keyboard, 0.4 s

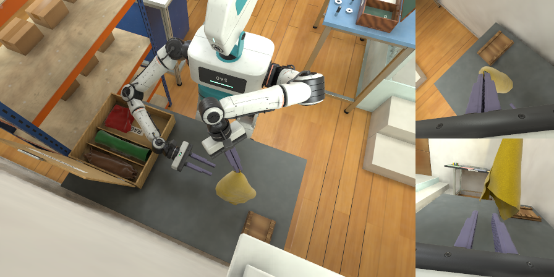R -6 1064 321, 91 18 -38, -39 0 -92, 30. L 86 810 251, 35 87 -36, -85 12 -52, 2. Base. Camera 1983, -2 91 41, 100 2 0

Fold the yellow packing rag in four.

R> d2 f2 w2 L> r2 i1 e4 x2
